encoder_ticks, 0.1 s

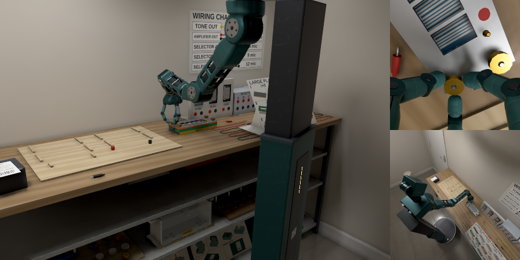R joints 16 36 67 -34 -83 -121, 570 -199 58, 0 1 -100, -24 97 1, 26, tips 0 -22 151, 17 10 151, -19 11 152. Torso joints 743. Base. Camera -476 1026 503, 57 -77 -29, -80 -60 2
2225,2461,2810,1659,1105,669,26,0,-22,151,17,10,151,-19,11,152,743,0,0,2048

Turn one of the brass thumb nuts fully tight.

2255,2407,2909,1814,1216,358,24,0,-19,152,16,10,153,-16,9,153,743,0,0,2048
